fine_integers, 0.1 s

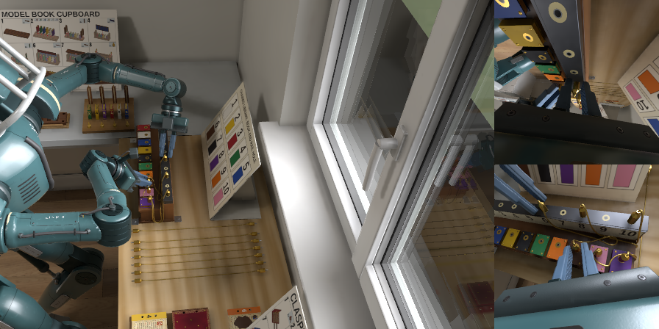R 371 187 90, 59 41 -70, 56 -83 -1, 17. L 424 292 112, -7 -64 -76, 99 -12 1, 17. Base. Camera 591 -1016 1349, 5 72 -69, 100 1 8
37122,18704,8952,-25787,-7898,-10841,1710,42380,29187,11172,19334,17066,-7049,1691,0,0,0

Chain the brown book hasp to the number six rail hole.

36857,18475,9608,-25813,-7888,-10751,1710,42436,29477,11824,19366,17078,-6994,1707,1,-1,0
